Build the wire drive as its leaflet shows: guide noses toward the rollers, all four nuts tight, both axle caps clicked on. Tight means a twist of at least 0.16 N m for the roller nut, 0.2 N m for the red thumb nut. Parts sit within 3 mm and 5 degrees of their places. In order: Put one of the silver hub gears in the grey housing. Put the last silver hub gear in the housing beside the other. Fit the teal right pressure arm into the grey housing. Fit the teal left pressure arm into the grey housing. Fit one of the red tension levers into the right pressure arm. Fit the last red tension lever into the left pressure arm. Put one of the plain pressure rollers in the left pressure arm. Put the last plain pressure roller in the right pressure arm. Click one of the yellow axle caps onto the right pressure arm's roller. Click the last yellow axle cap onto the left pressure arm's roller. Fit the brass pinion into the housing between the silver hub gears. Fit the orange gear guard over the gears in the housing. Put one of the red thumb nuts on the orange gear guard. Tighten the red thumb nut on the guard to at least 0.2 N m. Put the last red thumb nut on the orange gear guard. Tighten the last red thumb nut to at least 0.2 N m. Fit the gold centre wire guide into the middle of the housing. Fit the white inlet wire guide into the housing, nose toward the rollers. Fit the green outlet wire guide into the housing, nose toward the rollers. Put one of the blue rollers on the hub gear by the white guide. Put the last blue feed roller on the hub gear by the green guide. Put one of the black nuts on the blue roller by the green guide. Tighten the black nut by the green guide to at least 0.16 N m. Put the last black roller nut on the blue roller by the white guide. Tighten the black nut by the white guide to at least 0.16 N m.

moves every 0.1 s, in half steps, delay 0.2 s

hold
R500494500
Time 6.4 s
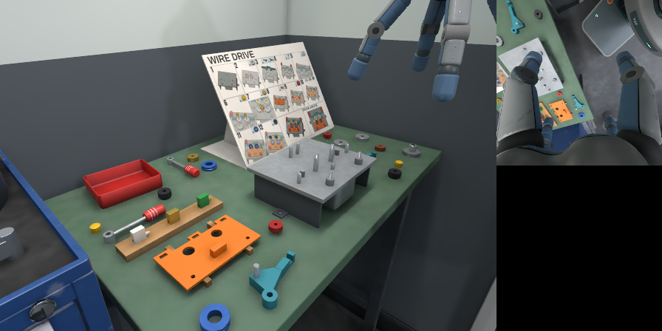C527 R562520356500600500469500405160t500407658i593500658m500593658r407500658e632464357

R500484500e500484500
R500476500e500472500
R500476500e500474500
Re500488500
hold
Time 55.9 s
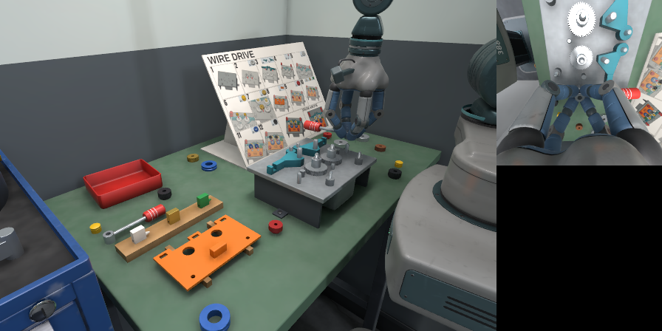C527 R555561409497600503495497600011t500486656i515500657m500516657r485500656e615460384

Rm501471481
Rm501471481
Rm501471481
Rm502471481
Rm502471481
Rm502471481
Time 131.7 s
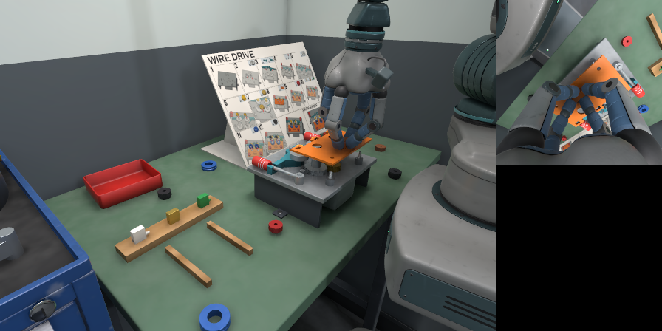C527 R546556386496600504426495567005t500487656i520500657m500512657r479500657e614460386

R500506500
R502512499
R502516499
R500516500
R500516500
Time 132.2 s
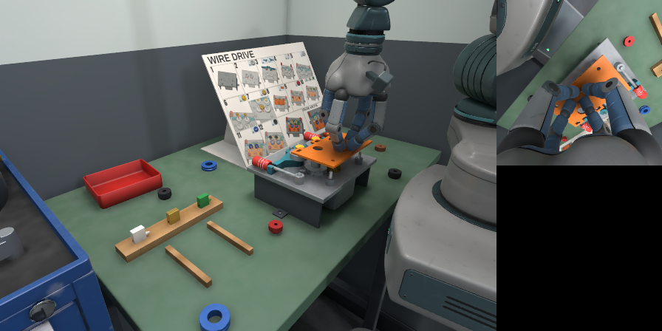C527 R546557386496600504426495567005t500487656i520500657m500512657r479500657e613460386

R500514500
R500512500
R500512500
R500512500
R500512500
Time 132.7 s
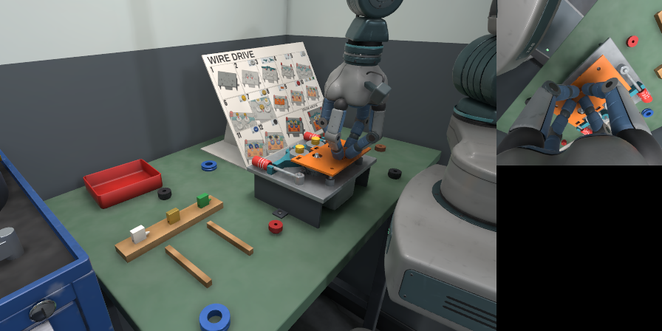C527 R546562386496600504426495567005t500487656i520500657m500512657r479500657e611460386

hold
Rt500521487m500466473
hold
hold
R500506500
R500514500t500516491i474500485m500473482r527500485
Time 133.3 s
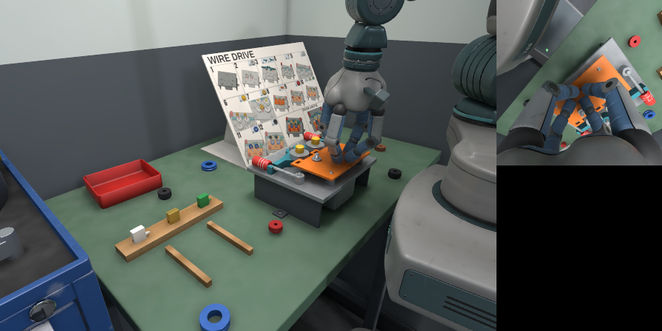C527 R546563386496600504426495567005t500487656i520500657m500511657r479500657e610460386

Rt500506497i491500496m500490495r510500496
Rt500499500i501500500m500501500r499500500
Rt500497500i503500500m500503500r497500500
Rt500495500i505500500m500505500r495500500
R500502500t500489500i509500500m500514499r491500500
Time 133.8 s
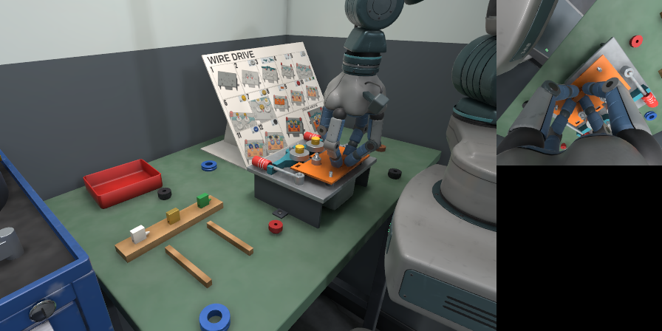C527 R546565386496600504426495567010t500485657i522500657m500514658r477500657e609460386

Ri507500500m500512499
Ri501500500m500508500r498500500
R500498500t500497501r504500500
R500484500i497500500
R501470504t500500501m500499500
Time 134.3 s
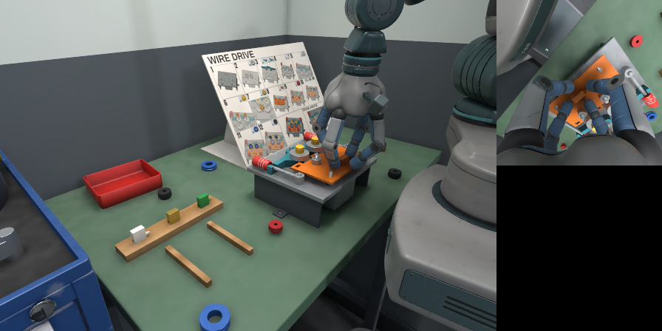C527 R546565386496600504426495567033t500474657i528500657m500526657r470500657e609460386

R504460523500494500500t500503499i496500499m500495498r503500499
R507458546499488498500t500501500i501500500m500499500r499500500
R512470576500482497500i500500501r500500501
R514484598502476499500m500502501r500500501
R517504611503472500500
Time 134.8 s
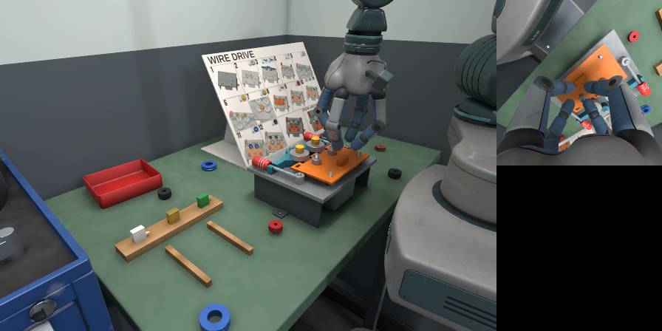C527 R547557392496600503422495563030t500475657i525500657m500524657r474500657e614460386

R518518615503470500500
R518526615504472499500
R518528615504472499500
R518528615506472500500
R517528616506470500500
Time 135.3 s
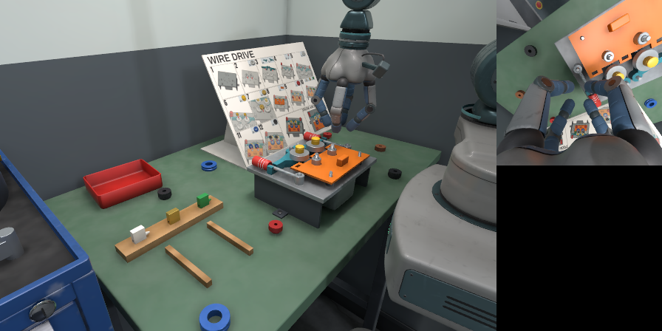C527 R553560424496600503408495539032t500475658i526500658m500525657r475500658e608460387

R516532615504470499500
R517536614504472499500e467526567
R516540612504472499500
R516542609503474500500
R511542603503474500500
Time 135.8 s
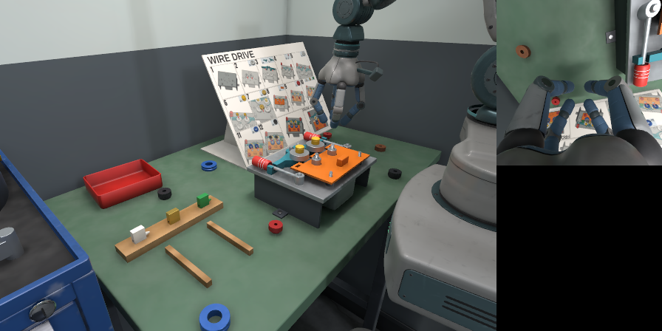C527 R558568453495600504401495514032t500475658i526500658m500525657r475500658e599465403

R509540594504478499500
R508530569504484499500
R503520544503490500500
R500510521503494500500
hold
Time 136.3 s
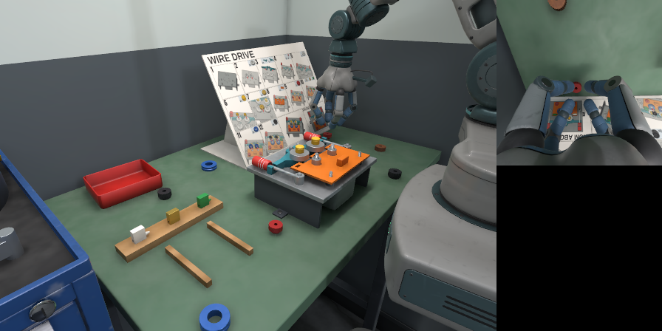C527 R560577474495600504400495497032t500475658i526500658m500525657r475500658e594473419

hold
hold
hold
R499514498
R497528500
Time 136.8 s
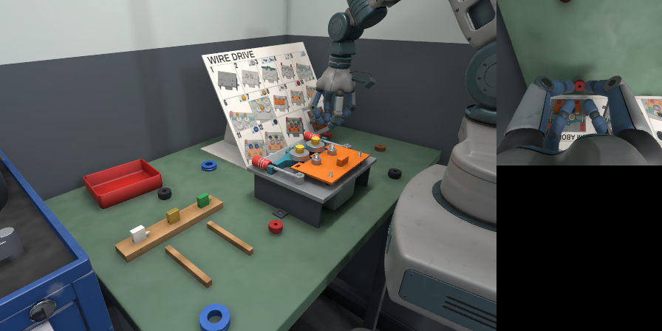C527 R560577475495600505400495495032t500475658i526500658m500525657r475500658e594473419

R497536500
R498536501
R500532500
R500524500t500505500i494500500m500495500r506500500
R500514500
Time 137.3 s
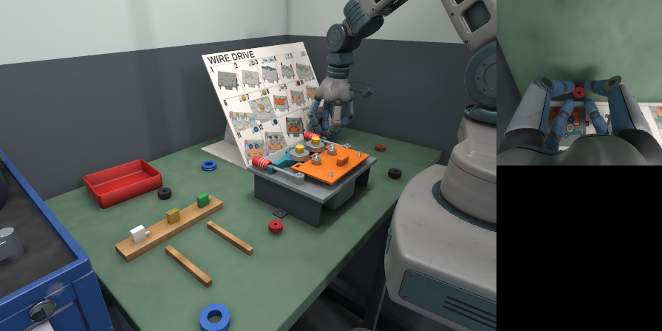C527 R560585475495600504400495496032t500475658i526500658m500525657r475500658e592476422

Rt500505500i494500500m500495500r506500500
Rt500505500i494500500m500495500r506500500
Rt500504498i494500497m500495497r506500497
Rt500509495i486500492m500486493r514500492
Rt500513492i478500487m500479488r522500487
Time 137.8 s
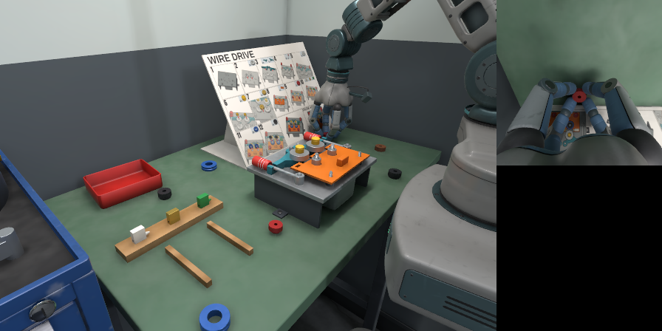C527 R560587475495600504400495496023t500480658i521500659m500521658r479500659e591477423

Rt500514492i477500487m500478488r523500487
Rt500513493
hold
R500490500
R499474498
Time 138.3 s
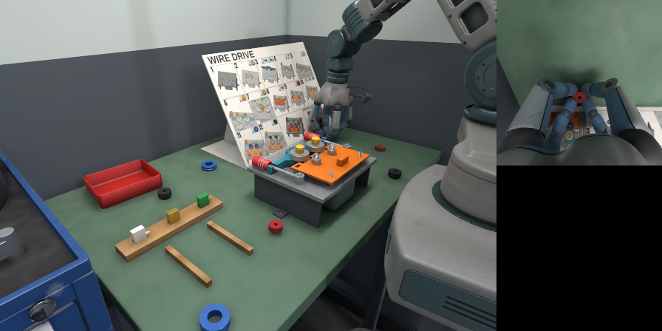C527 R560587475495600505400495496020t500481656i519500657m500520657r481500657e591477423

R499464490500492500500
R501462476502480499500
R501462455502460499500
R500458429503438497500e529470439
R499454409503422497500
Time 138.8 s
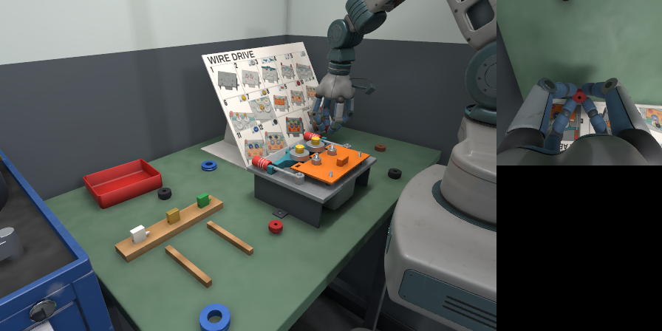C527 R560580471495600505401496486020t500481656i519500657m500520657r481500657e593474419

R499452396503412495500
R498456395500408494500
R496462396498406494500
R496468396496406493500
R496470396495408494500
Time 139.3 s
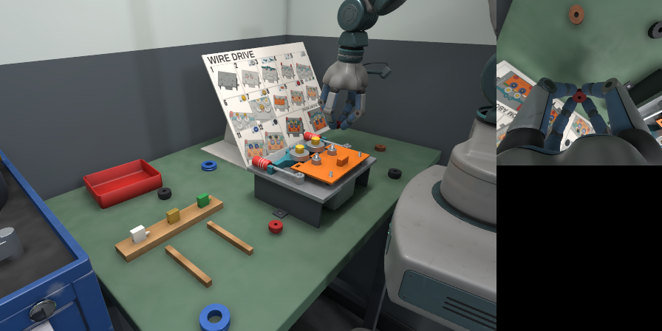C527 R559569447495600504436500423020t500481656i519500657m500520657r481500657e601465400

R495472397493408495500
R496474399492408496500
R495476397493408498500
R495476397492406499500
R496484402492410499500
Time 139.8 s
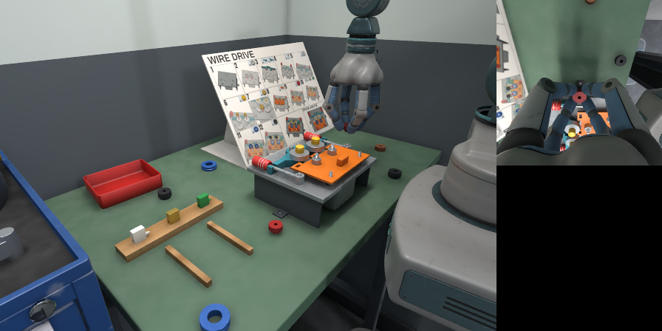C527 R559561420498600498514498401020t500481656i519500657m500520657r481500657e610461387

R495496407493418501500
R497506424496434501500
R497508447497454503500
R498506473498474501500e499498496
R498504488
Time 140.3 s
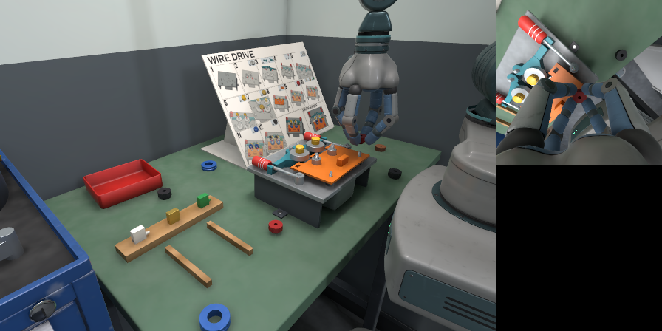C527 R558559398501600494575495434020t500481656i519500657m500520657r481500657e617460382

hold
R500500500498500501500t500512495i478501488m500478488
hold
hold
hold
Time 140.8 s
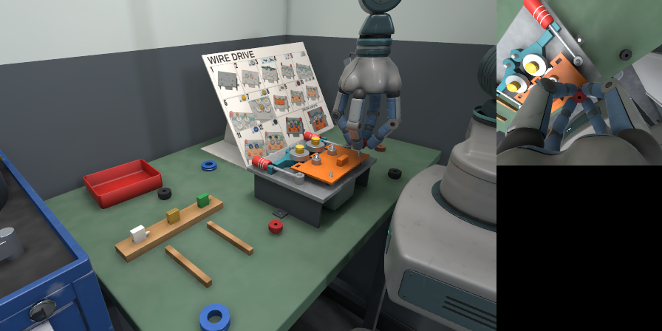C527 R558560395501600494580495440020t500481657i519500657m500519657r481500657e617460382

hold
R499504498
R499508498
R499508498
R500508500
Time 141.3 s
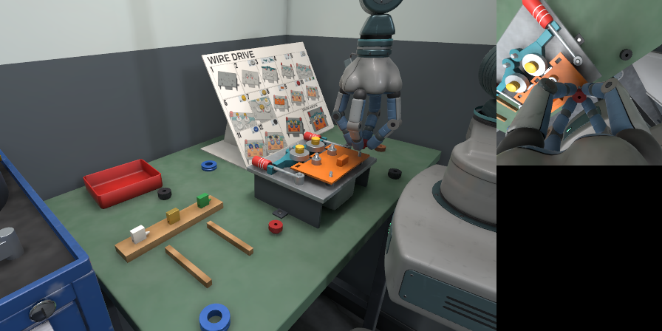C527 R558561395501600493580495440020t500481657i519500657m500519657r481500657e617460382

R500510500
R500510500
R500512500
R500512500
hold
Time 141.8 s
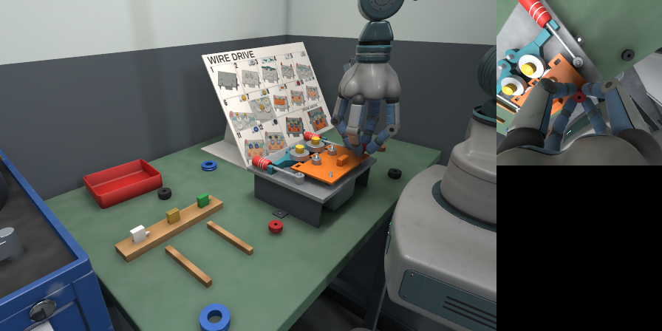C527 R558563395501600493580495440020t500481657i519500657m500519657r481500657e616460382

hold
R499502498502524499500t500515492i473501484m500474485r526501484
R499502498503550497500t500524485i462501472m500463473r538501472
R499502498505582496500t500525484i460500470m500461471r539500470
R500502497505606496500
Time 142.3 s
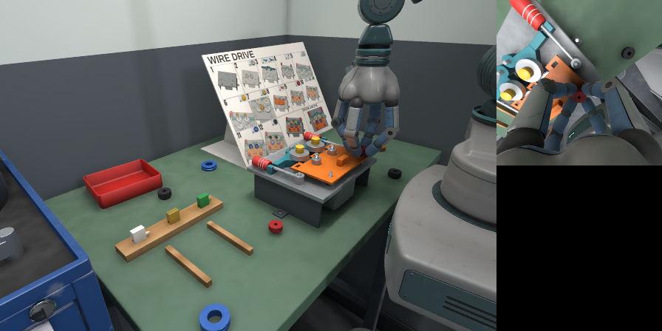C527 R558564395501600494573495431019t500481657i519500657m500519657r481500657e615460383

R500502497505616496500m500461471
R502502499503618497500e501500489
R500502500503620497500
R500500497503620497500
R499502498503620497500
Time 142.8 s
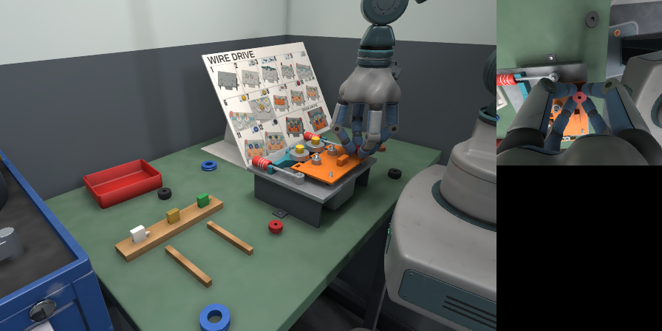C527 R558564395500600498476498403018t500482656i519500657m500519656r482500656e616460381

R499502498502620499500e498502486
R499500498502618499500
R499502498500618500500
R500502500500618500500
R499500498500618500500e501500504
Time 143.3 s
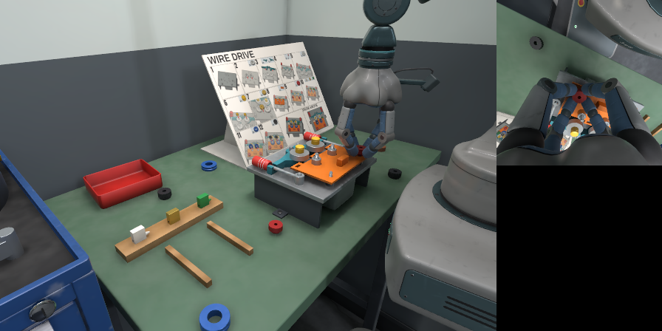C527 R558565395500600500403500474018t500481656i519500657m500518656r482500656e616460378

R499502498500620500500
R499502498499620498500
R499500498500618500500e497500500
R499502498498618501500
R499502498498618501500e501498504
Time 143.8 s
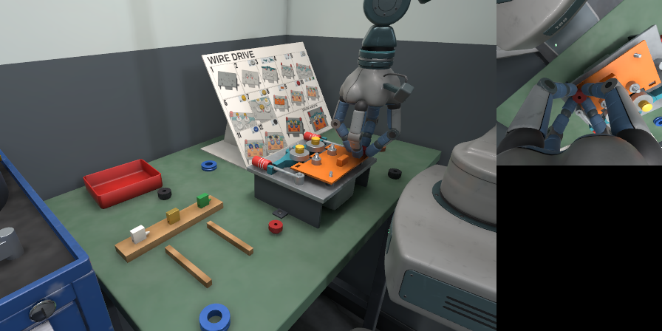C527 R558564395500600501431500572018t500481656i519500657m500519656r482500656e616460378

R499500498500620500500
R499502498499618498500
R499500498498618501500
R500500500498618501500e501500504
R500502500500620500500
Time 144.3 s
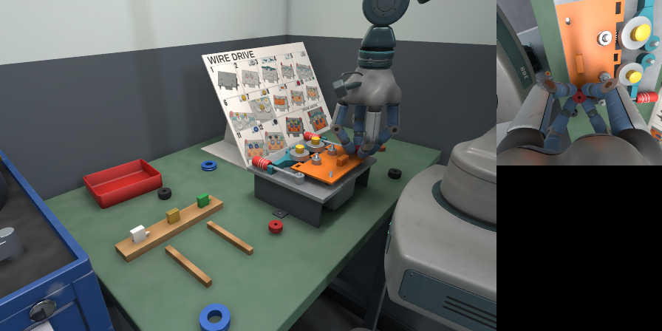C527 R558565395501600500519500598018t500482656i519500657m500519656r482500656e616460378

R500502500500620500500
R500500500501616502500e500500500
R500502500500600500500
R498502501500578500500
R500500500500546500500
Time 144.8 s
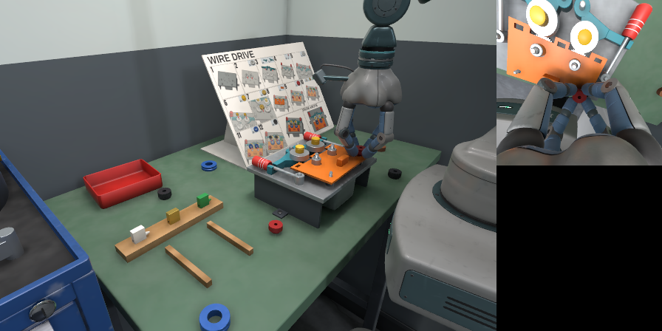C527 R558565395500600500594500533018t500481656i519500657m500519656r482500656e616460378

hold
hold
hold
Rt500513493i477500487m500479488r521500488
R500502500501496502500t500501500i499500500m500501500r499500500
R500502500501476502500t500498500i502500500m500502500r498500500
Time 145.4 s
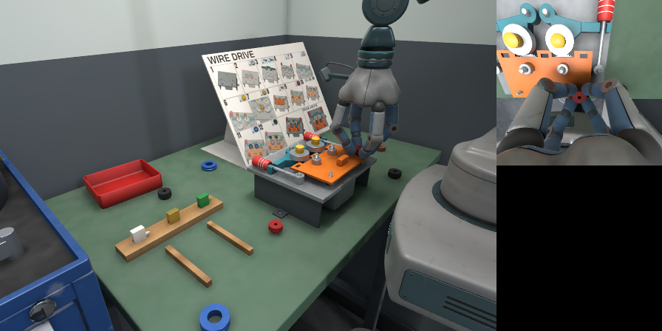C527 R558565395501600500600499506019t500481656i519500657m500519656r482500656e615460378

R500500500500450500500t500496500i504500500m500504500r496500500
R500502500500416500500i503500499
R500502500500392500500t500498500
R500500500500382500500i502500500m500501500r498500500
R500498500500380500500t500498500i502500500m500502500r497500500
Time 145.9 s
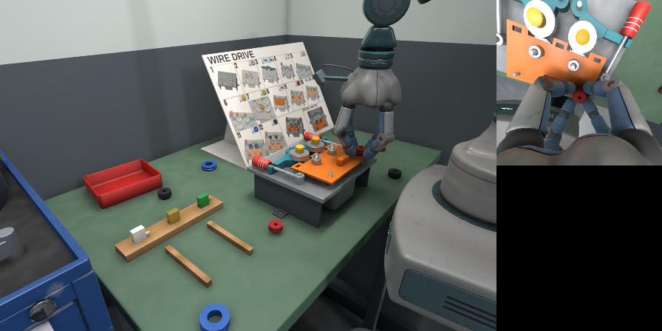C527 R558565395500600500588500548027t500477656i523500657m500523657r477500657e616460379

R500498500500378500500t500497501i502500501m500502501
R498500501500378500500m500502501
R498500501500380500500r499500501e497500503
R500500500500380500500i501500500m500501500
R502500499502378499500
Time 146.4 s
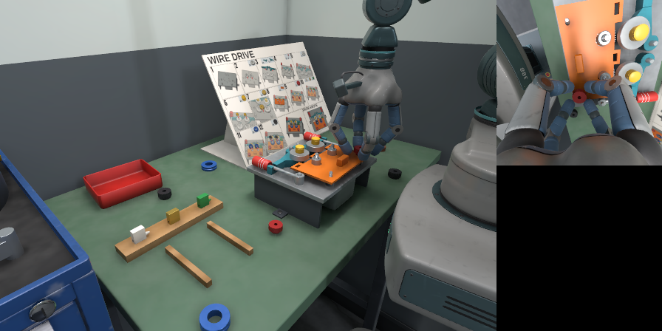C527 R558565395499600500499500600032t500474657i526500658m500525657r474500657e617460382

R500500500502378499500e498502501
R497500500500380500500
R500498497500380500500e499500496
R500500500500378500500
R500500500502378499500
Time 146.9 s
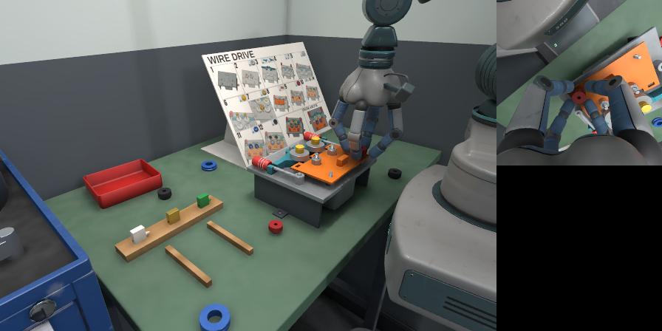C527 R558564395499600500411500546033t500474657i526500657m500526657r474500658e617460382

R500500500500378500500e499500498
R498498501500380500500
R502498499500380500500e499500496
R500500500502378499500
R500500500502378499500
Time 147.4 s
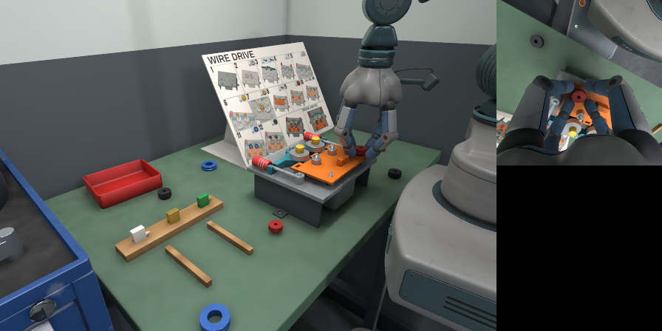C527 R558564395500600500418499442033t500474657i526500657m500526657r474500658e617460382

R500500500500380500500e500500497
R498500501500380500500
R502500499500378500500e500500497
R498500501500378500500
R500500500500382500500
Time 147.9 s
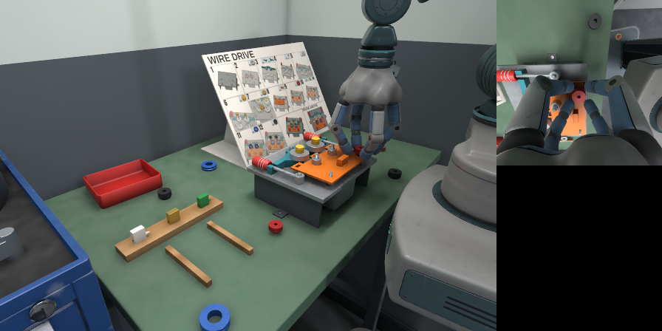C527 R558564395500600500524500403033t500474657i526500657m500526657r474500658e617460382

R500498500500398500500
R500498500500420500500t500505500i495500500m500496500r506500500
R500500500500454500500
Rt500505500i495500500m500496500r506500500
Rt500505500i495500500m500495500r506500500
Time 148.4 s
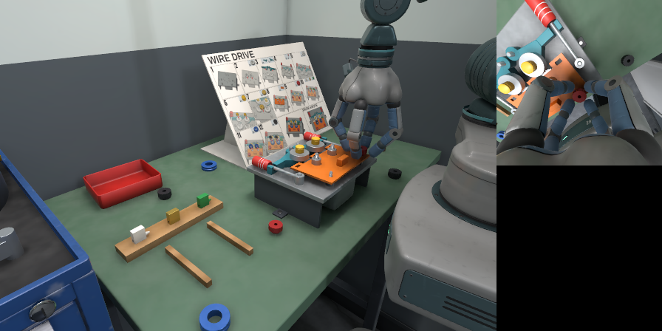C527 R558564395500600500586500449027t500477657i523500658m500524657r478500658e617460384

R500500500500506500500t500505500i495500500r506500500
R500500500500526500500t500501500i499500500m500499500r502500499e499498490
R500500500500550500500t500511494i483500491m500484492r518500490
R502500499501582502500t500521487i468500479m500469480r532500478
R500502500500606500500t500528481i458500468m500460470r542500468
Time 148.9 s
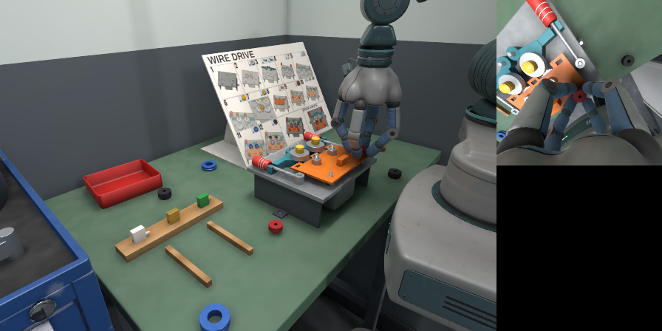C527 R557564395500600500580500440023t500480658i521500658m500521658r480500659e617460383

R502500499500620500500i459500469m500461471r540500469
R502498499500622500500t500526483i460500470
R502498499500622500500m500462472e498500486
R502498499500620500500
R502498499500620500500
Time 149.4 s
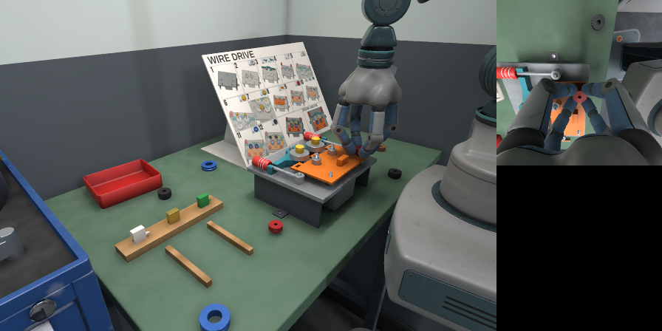C527 R557564395500600500495500400018t500482656i519500657m500519656r482500657e617460382

R500498497500620500500
R500498497500622500500
R500498497500622500500
R499498498498622501500
R499498498498620501500
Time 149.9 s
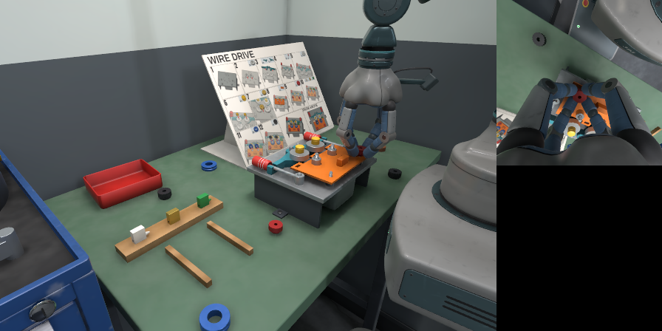C527 R558564395500600501405500468018t500482656i519500657m500519656r482500657e616460379

R499498498500620500500
R499498498500622500500e500500506
R499498498500622500500
R499498498498620501500
R499498498500622500500e500500500
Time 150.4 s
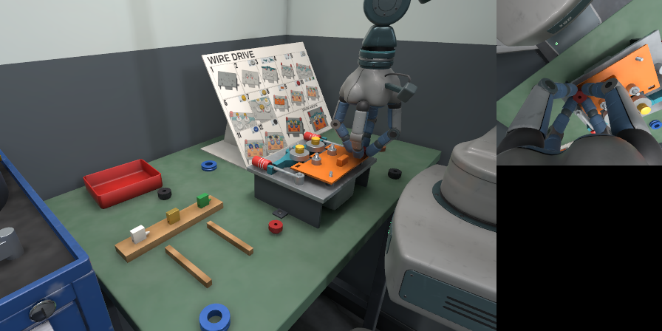C527 R558564395500600501420500561018t500482656i519500657m500519656r482500657e616460378

R497498500500622500500
R497498500500620500500e501500504
R497498500501620502500
R498498501500622500500
R498498501498622501500e501498502
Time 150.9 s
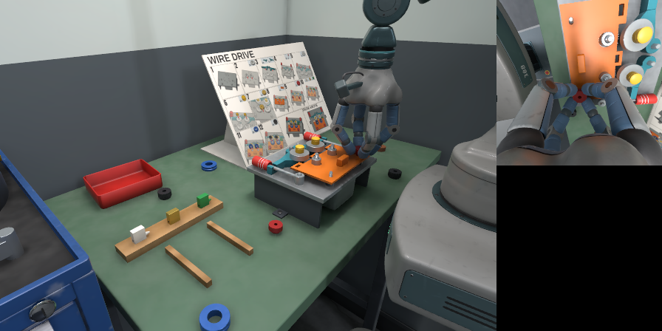C527 R558565395501600500527500596018t500482656i519500657m500519656r482500657e616460378

R498498501501622502500
R498498501500618500500
R500498500500602500500
R500498500500580500500
R500498500501546502500
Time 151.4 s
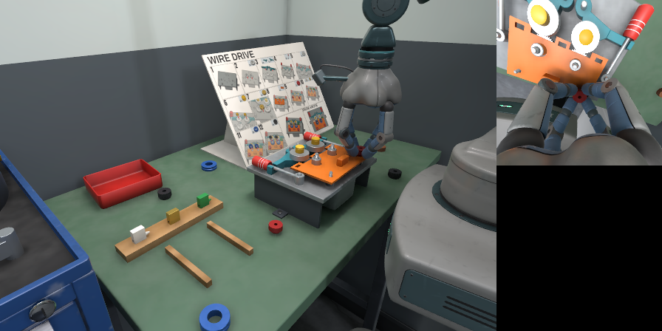C527 R558565395500600500594500533018t500482656i519500657m500519657r482500657e616460378

hold
R500498500500502500500
hold
hold
Rt500513493i478500487m500479488r522500487
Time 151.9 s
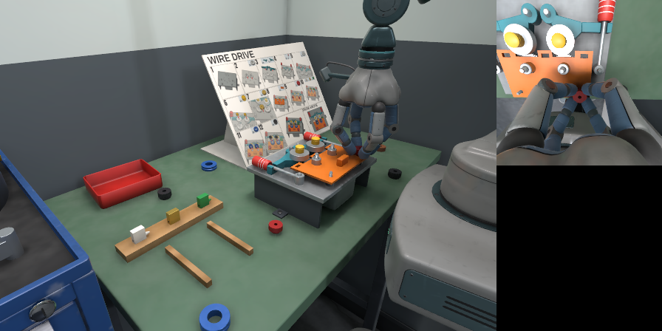C527 R558565395500600500600500506018t500482656i519500657m500519657r482500657e616461377

R500498500500496500500t500499500i501500500m500499500r501500500
R500498500500476500500t500498500i502500500m500502500r498500500
R500500500500450500500t500496500i504500500m500504500r496500500
R498500501500418500500t500495500i504500500m500505500r493500500
R501500502500394500500t500494501i504500500m500506500r493500500
R500500500500382500500t500497501m500503500r496500500
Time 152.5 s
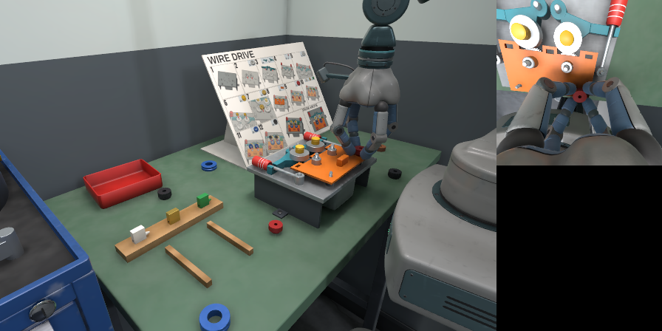C527 R558564395500600500597500523024t500479657i523500658m500522657r479500658e616460378

R500500500500378500500
R500500500500378500500
R500500500500378500500
R500500500500380500500
R500500500500380500500t500499500
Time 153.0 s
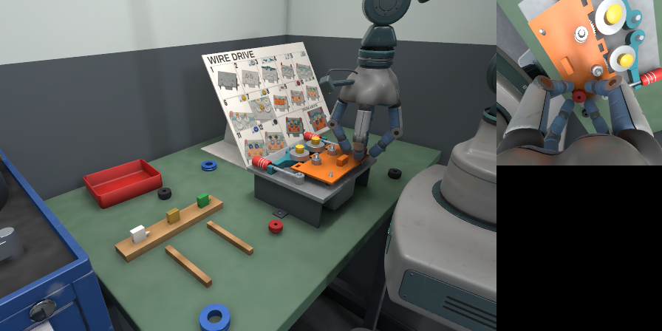C527 R558564395500600500531500595034t500474658i526500658m500527657r474500658e617460381

R500500500500380500500e498500501
R500500500502378499500
R500500500502378499500e496500498
R498500501500378500500
R500500500500380500500e499500496
